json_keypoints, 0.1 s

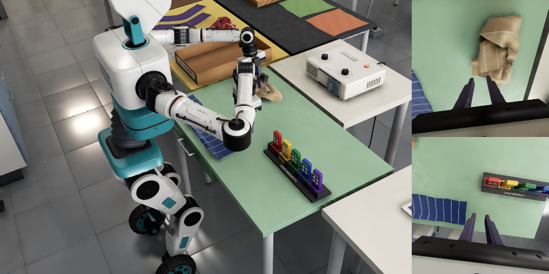R 361 -279 912, 0 0 -100, 0 -100 0, 26. L 610 62 810, 3 -21 -98, 100 10 1, 36. Base. Camera -290 -1417 1999, 29 70 -65, 89 -45 -9
{"right": {"points": [361.0, -279.2, 1031.6, 360.8, -256.0, 911.6, 360.8, -302.4, 911.6]}, "left": {"points": [606.4, 87.4, 927.5, 637.6, 64.9, 810.4, 581.5, 59.4, 810.1]}, "base": [0.0, 0.0, 0.000]}

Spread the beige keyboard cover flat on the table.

{"right": {"points": [361.0, -279.4, 1031.6, 360.8, -256.2, 911.6, 360.8, -302.5, 911.6]}, "left": {"points": [605.9, 83.4, 920.9, 637.6, 60.7, 804.0, 581.5, 55.6, 803.3]}, "base": [-0.2, -0.1, 0.000]}
